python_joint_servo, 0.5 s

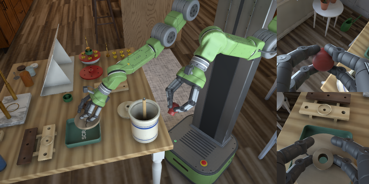R joints 0 4 44 33 148 44 -73, 712 -255 117, 69 -22 -69, -30 -95 0, 27, tips 18 -21 146, 18 21 147, -18 23 147, -18 -23 147. L joints -16 -51 88 78 9 -83 139, 543 130 323, 72 4 -69, 14 -99 9, 5, tips 21 9 144, 18 -12 144, -18 -11 144, -18 13 144. Torso joints 798. Base. Camera 953 433 831, -49 -58 -66, -74 67 -4
right.servo_j([0.003, 0.067, 0.775, 0.583, 2.580, 0.777, -1.274])
right.gripper.move(0.027)
right.move_thumb(0.018, -0.021, 0.146)
right.move_index(0.018, 0.021, 0.147)
right.move_middle(-0.018, 0.023, 0.147)
right.move_ring(-0.018, -0.023, 0.147)
left.servo_j([-0.271, -0.898, 1.536, 1.355, 0.164, -1.450, 2.429])
left.gripper.move(0.005)
left.move_thumb(0.021, 0.009, 0.144)
left.move_index(0.018, -0.012, 0.144)
left.move_middle(-0.018, -0.011, 0.144)
left.move_ring(-0.018, 0.013, 0.144)
torso.move(0.798)
base.move(0.000, 0.000, 0.000)

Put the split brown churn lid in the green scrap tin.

right.servo_j([0.024, 0.467, 0.326, 0.383, 2.506, 0.499, -1.032])
right.move_index(0.018, 0.022, 0.146)
right.move_middle(-0.018, 0.001, 0.138)
right.move_ring(-0.018, -0.001, 0.139)
left.servo_j([-0.272, -0.904, 1.537, 1.362, 0.164, -1.450, 2.429])
left.gripper.move(0.000)
left.move_thumb(0.019, -0.003, 0.138)
left.move_index(0.018, 0.009, 0.133)
left.move_middle(-0.018, 0.009, 0.134)
left.move_ring(-0.018, -0.009, 0.133)
